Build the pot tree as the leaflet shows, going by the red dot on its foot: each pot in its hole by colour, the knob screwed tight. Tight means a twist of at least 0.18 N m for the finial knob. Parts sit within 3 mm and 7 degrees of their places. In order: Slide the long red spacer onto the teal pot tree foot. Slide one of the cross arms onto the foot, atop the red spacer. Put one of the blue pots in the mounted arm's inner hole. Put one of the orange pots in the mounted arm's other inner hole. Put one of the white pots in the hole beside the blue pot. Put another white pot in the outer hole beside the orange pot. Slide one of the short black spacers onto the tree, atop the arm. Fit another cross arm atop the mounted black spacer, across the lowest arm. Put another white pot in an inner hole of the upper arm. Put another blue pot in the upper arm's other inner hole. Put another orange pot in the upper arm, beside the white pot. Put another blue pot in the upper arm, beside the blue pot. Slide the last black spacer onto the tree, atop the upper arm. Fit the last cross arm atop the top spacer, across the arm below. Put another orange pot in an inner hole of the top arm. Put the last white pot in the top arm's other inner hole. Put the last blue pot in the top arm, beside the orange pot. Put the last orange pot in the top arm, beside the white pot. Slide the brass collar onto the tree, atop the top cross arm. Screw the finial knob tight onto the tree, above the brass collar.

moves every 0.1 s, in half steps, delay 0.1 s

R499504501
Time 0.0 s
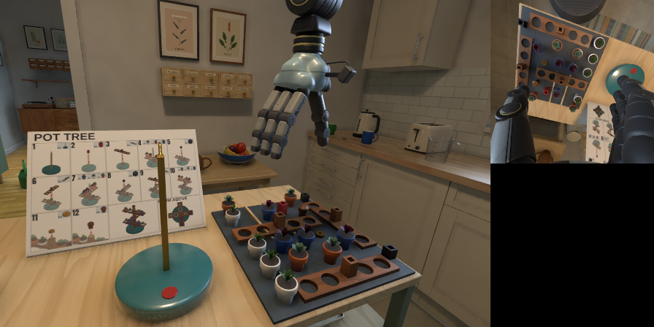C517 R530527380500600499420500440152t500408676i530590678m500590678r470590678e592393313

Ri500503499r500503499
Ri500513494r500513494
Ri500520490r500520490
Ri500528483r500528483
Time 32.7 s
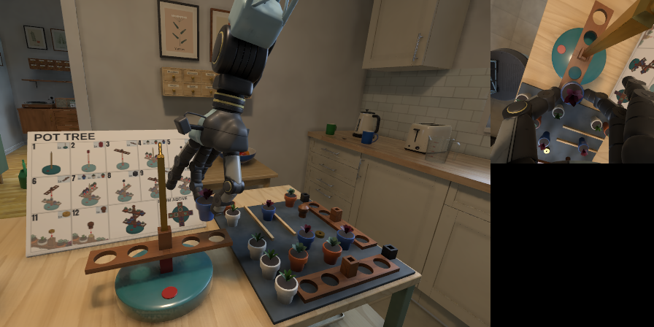C517 R481555359483598489433496574038t500468676i530596676m500529678r470595676e542410303

R470544490
R487538499
R496526501
R499518501
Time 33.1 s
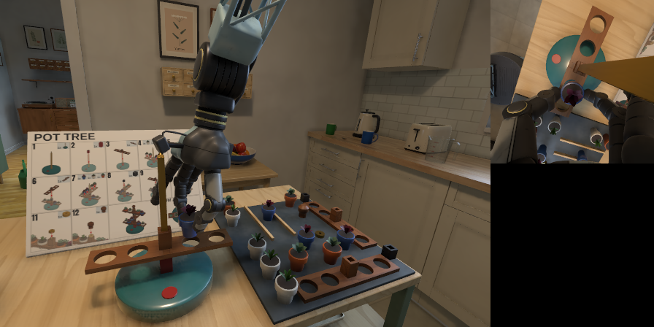C517 R477563358482598489433496575038t500468676i530595676m500529678r470594677e538414305

hold
hold
hold
R501518504499500501500
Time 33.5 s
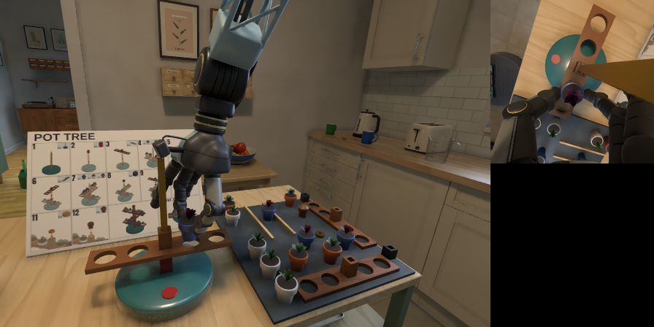C517 R477564357482598489433496575038t500468676i530595676m500529678r470594677e538414306

R501534504t500507498i500499500m500489497
R501542504t500506499m500491498
R497538503t500505499r500501499
R499528501i500502499m500492498r500502499
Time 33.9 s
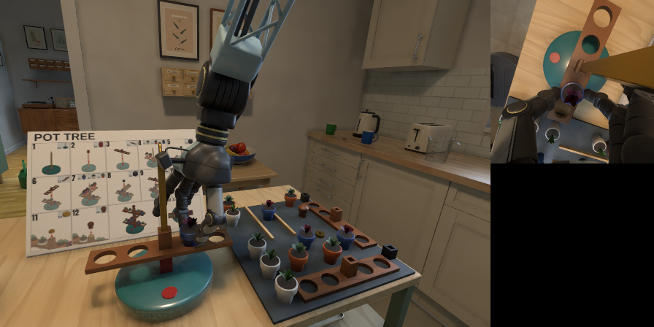C517 R477571358481598488433496574039t500468676i530594676m500530678r470594677e536418309

R500518503i500504498r500504498
R500510503t500505499i500505498m500493498r500505498
R500512503t500504499i500506497m500494499r500506497
Ri500506497r500505497
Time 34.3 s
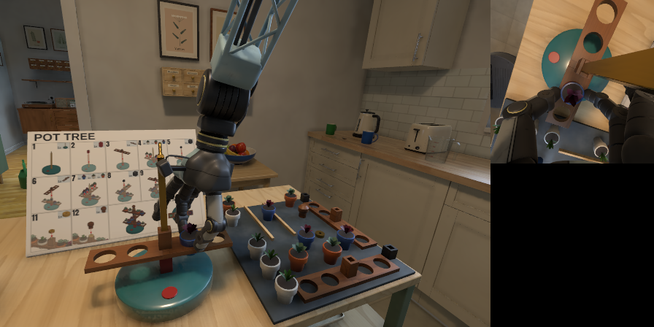C517 R477572358481598489434496575039t500468676i530599674m500530678r470599674e536418310

Rr500505497
Ri500504498
hold
R497504503500500500500
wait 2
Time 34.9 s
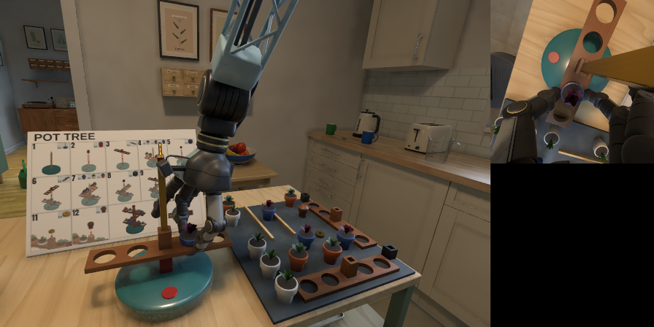C517 R477572358481597488434496575039t500468676i530604672m500530678r470604671e536418311

Rr500501500
R499504501
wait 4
R500508503499500501500t500502500m500497500
R500512503t500499500m500501500
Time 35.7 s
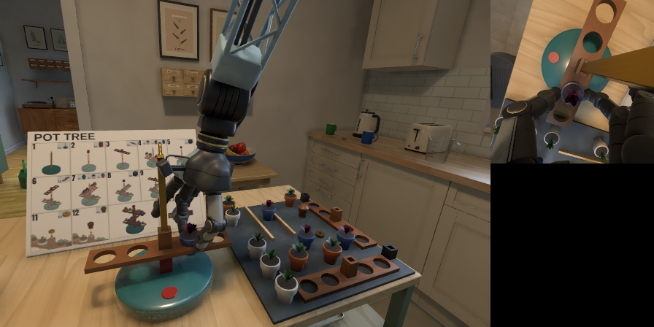C517 R477572358480597488434496575040t500468676i530604672m500531678r470605671e536418311

R500512503496500501500
R499510501
R497504503t500498501m500500499
R499498501t500497501m500501500
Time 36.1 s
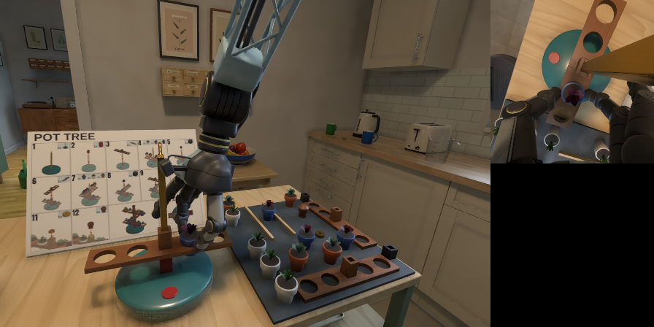C517 R477572358480597486434497575041t500468675i530604672m500532678r470605671e536419312

R503478503t500492501i500503499m500505500r500503498
R513458504t500488500i500511493m500509500r500511493
R542448509503502497500i500514490m500509500r500515490
R572454510506506494500i500512491r500514490
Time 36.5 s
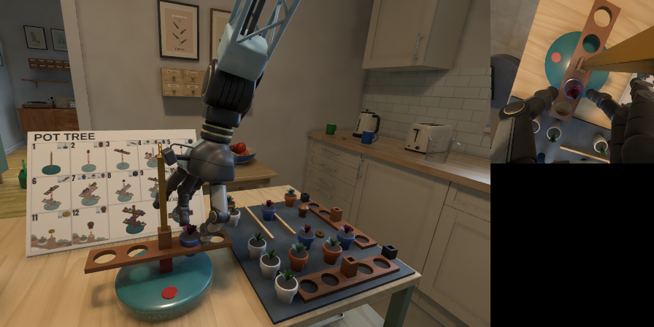C517 R481565358480597488434496575058t500458676i530613666m500540678r470614666e541413309

R590468515510510487500t500497500i500510492r500509493
R596482515514514480500i500507494r500505495
R598494513516516476500r500503497
R598502513517516475500r500504497e505470425
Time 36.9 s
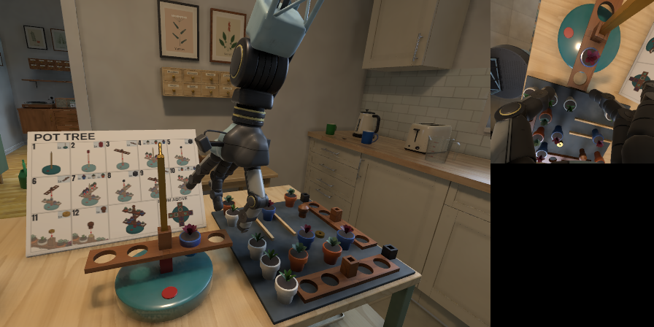C517 R501559361490599498441496581063t500455676i530623658m500542678r470620661e547405300

R600510516517516475500
R598516516516516473500
R595526516516516473500r500501499
R589536516514514475500
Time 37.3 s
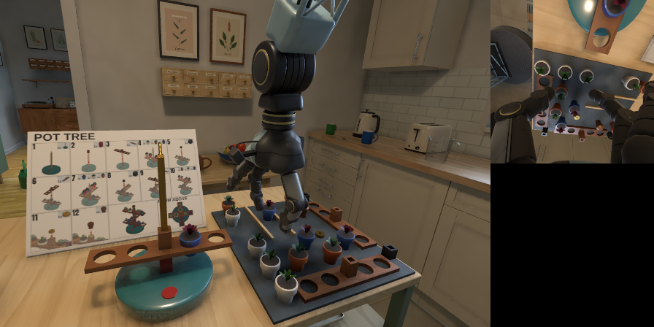C517 R523562364507599509450496587064t500455676i530624657m500542678r470625657e542405292

R573548512510510482500
R552554510506506489500
R528550509
R510540504
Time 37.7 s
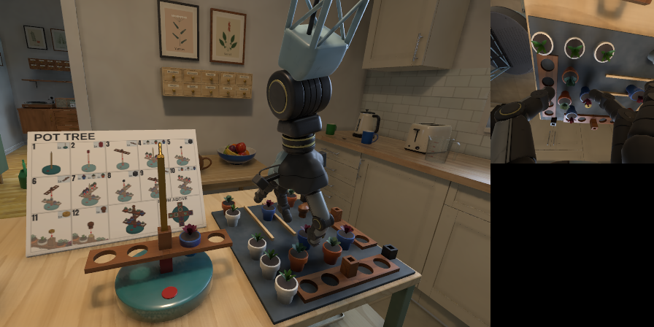C517 R535571365516598513455496589064t500455676i530624657m500542678r470624657e536411294

R501528501
R499518501
hold
hold
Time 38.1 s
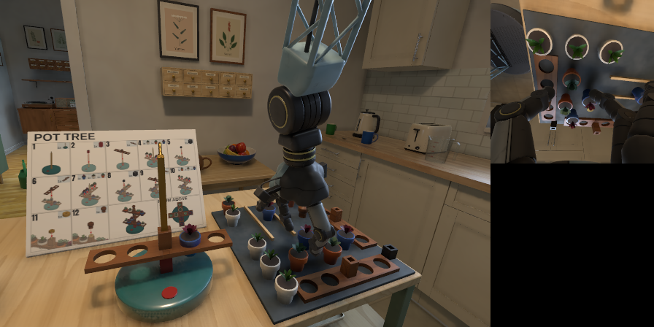C517 R535575365517598513454496589064t500455676i530624657m500542678r470624657e534413295

R500504503
hold
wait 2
R499526501t500504500m500496500
R500548503499498499500t500505500m500495500
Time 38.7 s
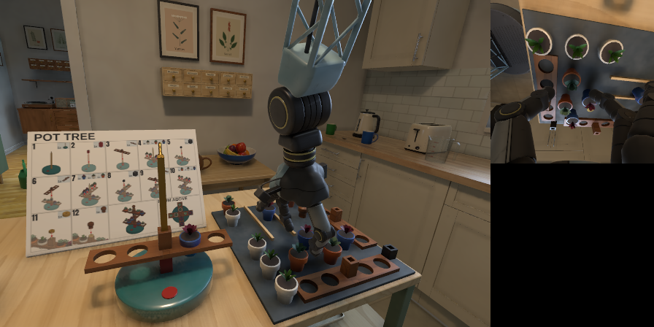C517 R535575365516598513454496589063t500455676i530624657m500542678r470624657e533414296

R499556504t500505500m500495500
R497546503t500505500m500495500
R499530501t500505500m500495500
R499518501t500505500m500495500
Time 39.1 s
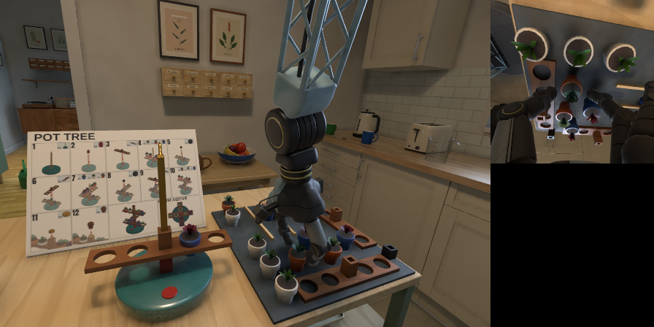C517 R535585365517598512454497589053t500461676i530624657m500536678r470624657e529420301

R499510501t500506500m500495500
Rt500506500m500495500
Rt500506500m500495500
Rt500506500m500495500
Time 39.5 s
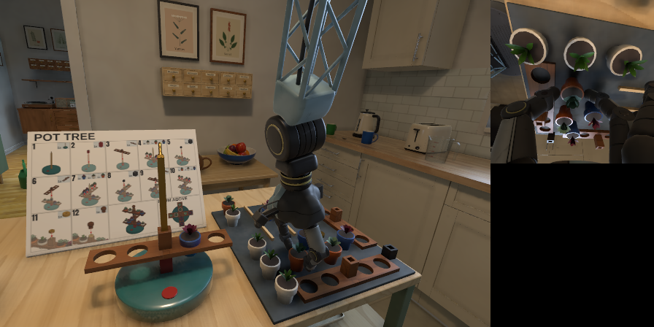C517 R535586365517598513454497589041t500467676i530624657m500531678r470624657e529420302

R497502503t500503499m500496499
R497496503t500505498i500495504m500491497r500495504
R494486500t500508497i500493506m500485495r500493506
R490472496i500492506r500493506
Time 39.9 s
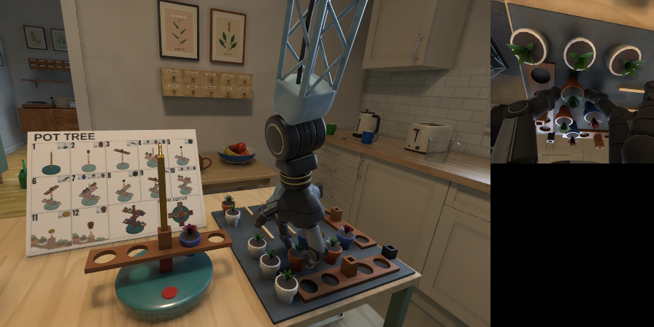C517 R535585365517598513454497589039t500468676i530622659m500530678r470622659e530419301

R483450494t500510497i500492506r500492506e521456442
R477430491i500492506r500492506
R470410487i500492505r500492506
R468400487t500509498i500492505r500492505
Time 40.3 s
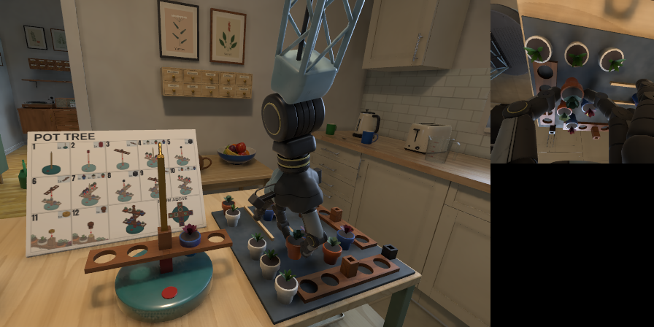C517 R531573363517598513454496588038t500468676i530612666m500529678r470613666e534411290

R465394487i500492505r500492505
R465394487i500492505r500493504
R463394486i500492505r500492504
R460396486i500491504
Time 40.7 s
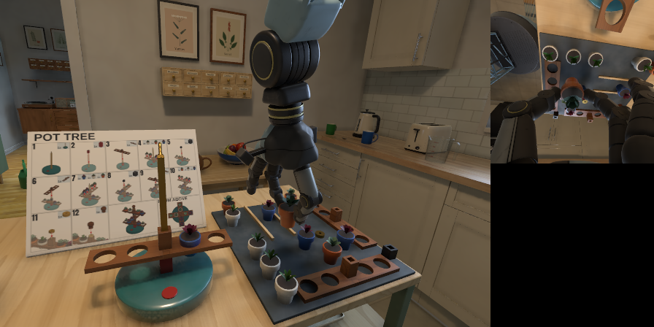C517 R524550360516598513454496588038t500468676i530603672m500529678r470604672e544401277

R456398487r500495503e564456439
R452400486i500495502r500495502e558462445
R439408481
R427420477
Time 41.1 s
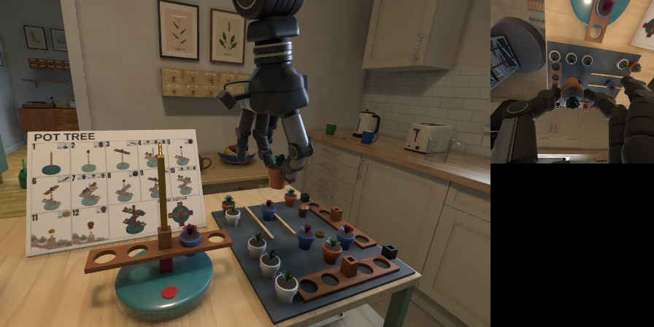C517 R514526355516598513453496588038t500468676i530595676m500529678r470595676e552395269

R417438464499502499500
R414448447
R423448433500502500500
R435442426500504500500
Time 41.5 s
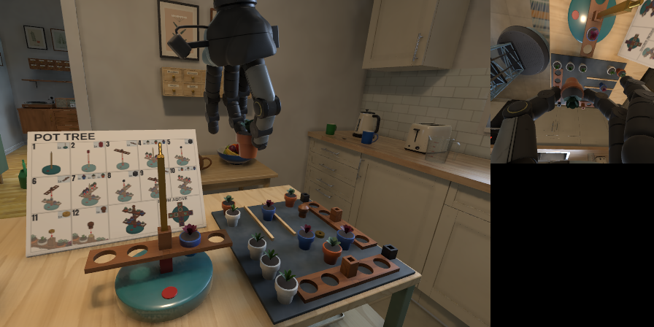C517 R499514347517598512454497589038t500468676i530594676m500529678r470595676e553394263

R444438426e545478455
R445436428499502499500
R441438426499502499500
R437448430
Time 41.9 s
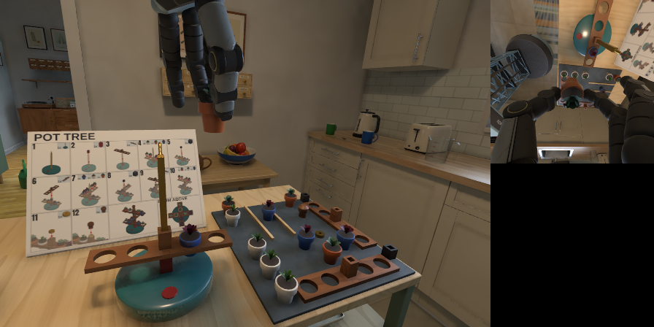C517 R487501331517598513456496590038t500468676i530594676m500529678r470595676e556393256

R425482450499502499500
R415522474499504499500
R419562510
R435584536
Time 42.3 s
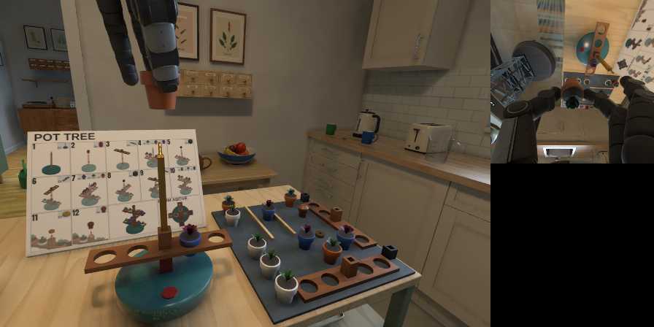C517 R471499321518598512458496591038t500468676i530594676m500529678r470595676e545399254

R452596554499502501500e439540507
R459600558e445540510
R462602558500502503500
R467602558
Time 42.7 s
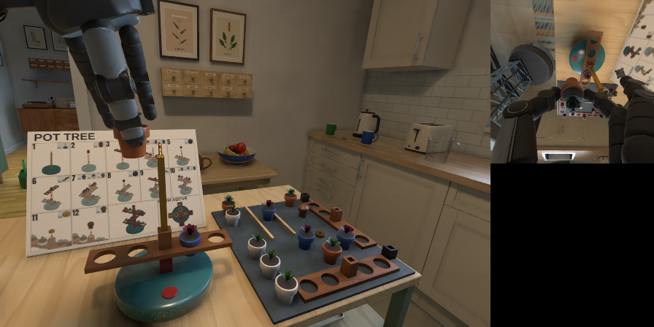C517 R462518331519598511459498591038t500468676i530594676m500529678r470595676e528412259

R470602558500504503500
R471604556
R474608551
R479610544e463544511
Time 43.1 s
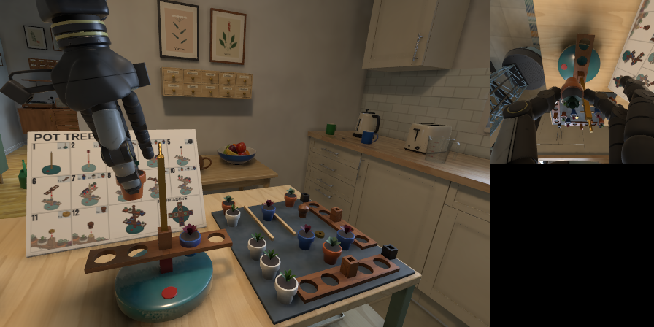C517 R456539342519598510461498592038t500468676i530594676m500529678r470595676e516425268

R483602531503500503500e472538503
R490588518e483524497
R497566511e493510493
R500548508
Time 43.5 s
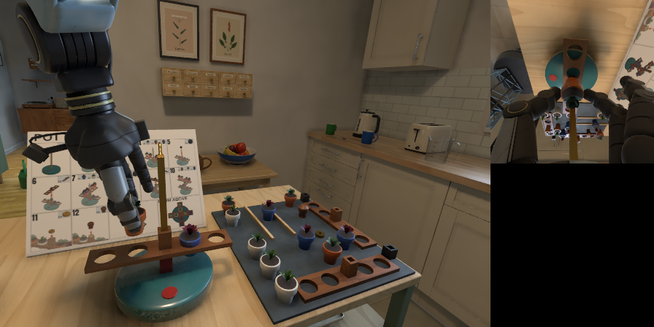C517 R453558347519598511461497592038t500468676i530594676m500529678r470595676e508435271

R499532504
R499520501
hold
R500506503
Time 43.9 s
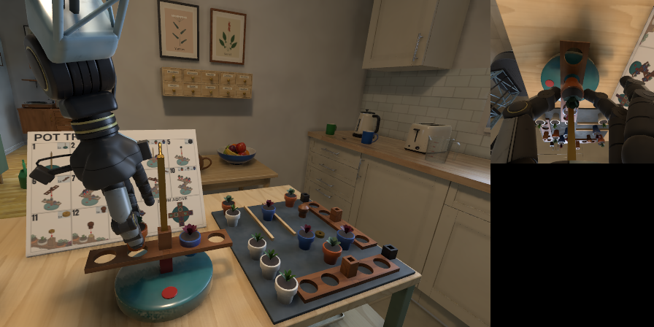C517 R453564347518598511461496592038t500468676i530594676m500529678r470595676e507437272

hold
hold
hold
R499512504
R497524506499500501500t500507498m500489497
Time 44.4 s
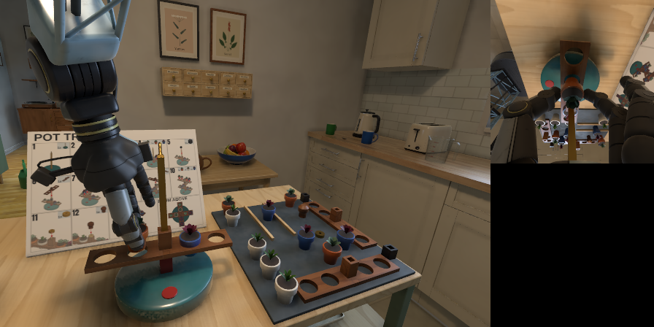C517 R453564348518598511461496592038t500468676i530594676m500529678r470595676e507437272

R497534506m500490498
R499536504t500506499i500501500m500491498
R499528501t500505499i500502499m500492498r500501499
R497518500i500503499r500503499
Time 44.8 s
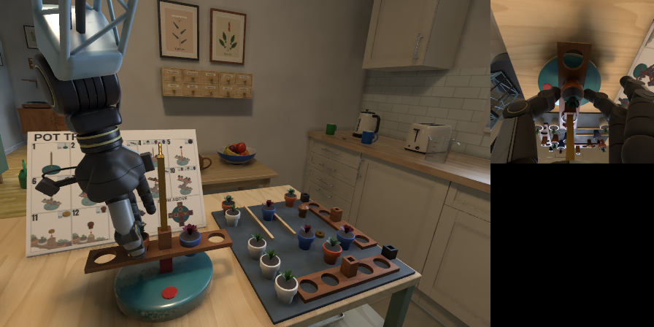C517 R453571348517598511461497592039t500468676i530595676m500530678r470595676e505440274

R497512503i500504498m500492498r500505498
R499510501t500505499i500505498m500493498r500505498
R499508501i500505498r500504498
Ri500504498r500503498
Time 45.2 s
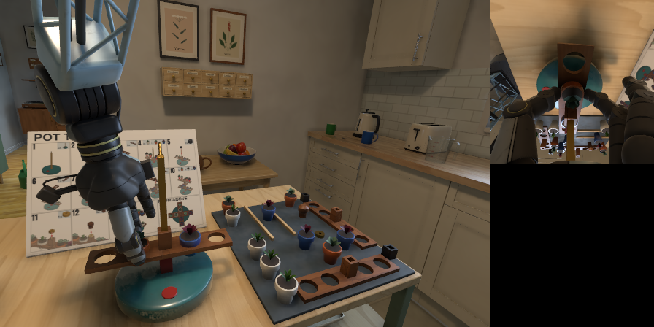C517 R453572348517598511461497592039t500468676i530599674m500530678r470600674e505441274

Rt500504499i500503498r500503498
Ri500503498r500503498
Rt500503499i500502499m500495499r500502499
R499504504t500501500i500499500m500498500r500499500
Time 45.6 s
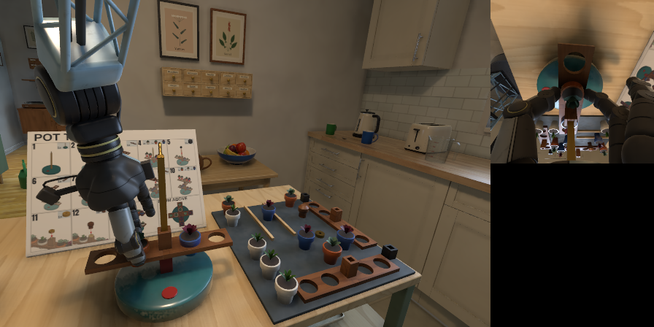C517 R453572348517598511461497592039t500468676i530604672m500530678r470603672e505441274

R499504504499500501500t500499500i500498501m500501500r500498501
R499504504497500503500
R500504503t500499500m500501500
R500500503t500499500m500501500
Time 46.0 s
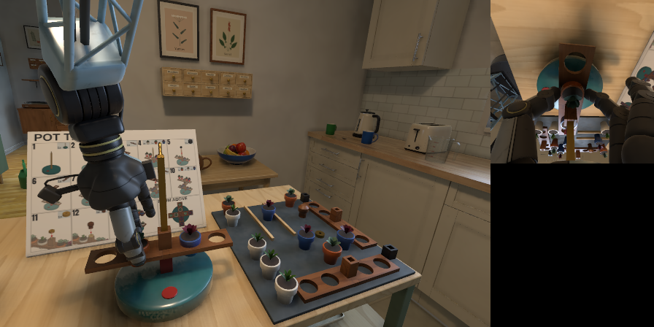C517 R453572348516598510461497592042t500467676i530602673m500532678r470602672e505440275

R499492501t500496500m500503500
R497472503t500492500i500507496m500507500r500508496
R497450503t500490500i500513492m500509500r500515491
R500422503t500491500i500515490m500508500r500517489e537438469
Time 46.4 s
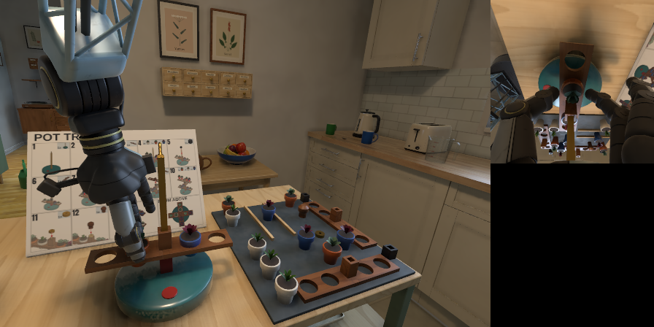C517 R453566348516598510461497592054t500461676i530608669m500538678r470608669e508437274

R504406504i500514490r500514490e544432468
R513398507500502500500t500497500i500511492r500509493e554426472
R527406516500500500500i500507494r500505495e560426478
R554430526499496501500i500504497r500503497e565424486
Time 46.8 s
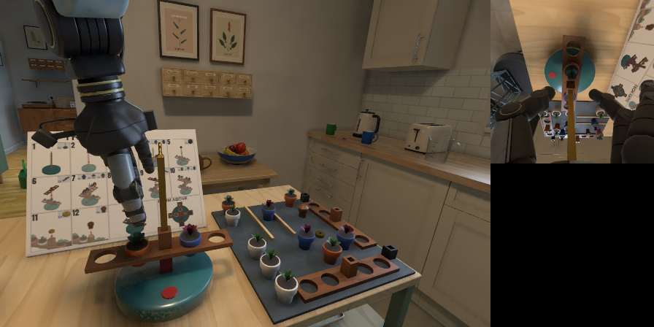C517 R456546349515598510462496592063t500456676i530623659m500542678r470622659e515426272

R579458534499490501500e571422495
R596484537496480504500e578420505
R602498534494474506500
R603506533496470507500
